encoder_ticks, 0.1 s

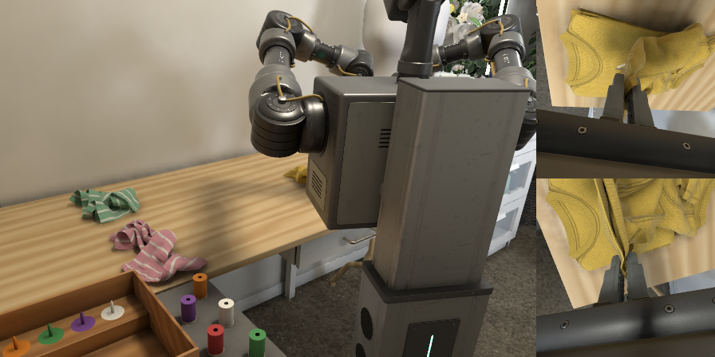R joints 118 29 -126 108 -44 15 -129, 541 -158 935, 11 30 -95, 86 45 24, 6. L joints 113 -6 -106 104 -69 0 139, 480 -49 935, 29 -7 -95, 84 49 22, 7. Torso joints 663. Base. Camera -769 444 1392, 90 -18 -39, -18 -98 4
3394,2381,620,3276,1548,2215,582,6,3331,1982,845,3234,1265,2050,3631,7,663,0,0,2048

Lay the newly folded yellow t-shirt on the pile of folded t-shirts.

3370,2419,612,3338,1571,2133,577,5,3310,1943,830,3255,1255,1996,3689,7,663,0,0,2048
